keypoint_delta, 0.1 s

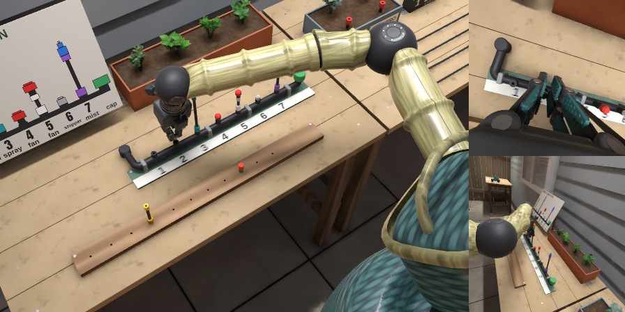R -172 1066 823, -14 97 21, 83 0 55, 12. Camera 1159, 0 82 57, 100 0 0

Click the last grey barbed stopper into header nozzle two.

R500507500510500507490500494
